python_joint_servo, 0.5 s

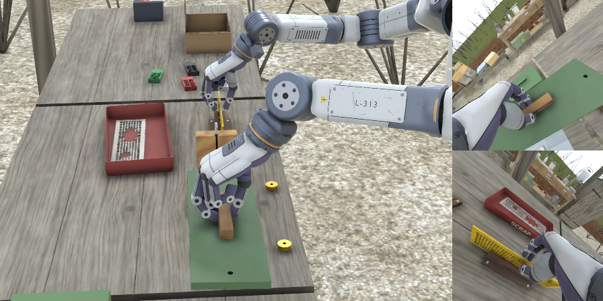R joints 28 60 -25 96 52 -64 21, 583 -418 84, 0 0 -100, 100 -2 0, 14, tips 16 34 125, 22 63 126, 4 63 125, -10 40 66, -21 39 60. L joints 114 61 -116 98 78 -54 41, 619 336 230, 0 0 -100, -100 2 0, 14, tips 16 -34 125, 22 -64 124, 4 -64 124, -10 -40 66, -21 -39 59. Torso joints 726. Base. Camera 679 1350 850, -5 -89 -45, -100 7 -1
right.servo_j([0.497, 1.043, -0.441, 1.680, 0.904, -1.115, 0.369])
right.gripper.move(0.014)
right.move_thumb(0.016, 0.034, 0.125)
right.move_index(0.022, 0.063, 0.126)
right.move_middle(0.004, 0.063, 0.125)
right.move_ring(-0.010, 0.040, 0.066)
right.move_little(-0.021, 0.039, 0.060)
left.servo_j([1.997, 1.060, -2.025, 1.703, 1.358, -0.945, 0.717])
left.gripper.move(0.014)
left.move_thumb(0.016, -0.034, 0.125)
left.move_index(0.022, -0.064, 0.124)
left.move_middle(0.004, -0.064, 0.124)
left.move_ring(-0.010, -0.040, 0.066)
left.move_little(-0.021, -0.039, 0.059)
torso.move(0.726)
base.move(0.000, 0.000, 0.000)

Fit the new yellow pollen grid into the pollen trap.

right.servo_j([0.496, 1.044, -0.441, 1.681, 0.905, -1.114, 0.369])
right.gripper.move(0.000)
right.move_thumb(0.017, 0.043, 0.124)
right.move_index(0.021, 0.053, 0.124)
right.move_middle(0.004, 0.052, 0.122)
right.move_little(-0.022, 0.039, 0.060)
left.servo_j([1.999, 1.061, -2.024, 1.704, 1.358, -0.947, 0.718])
left.gripper.move(0.000)
left.move_thumb(0.017, -0.059, 0.116)
left.move_index(0.021, -0.052, 0.120)
left.move_middle(0.005, -0.053, 0.119)
left.move_ring(-0.010, -0.040, 0.065)
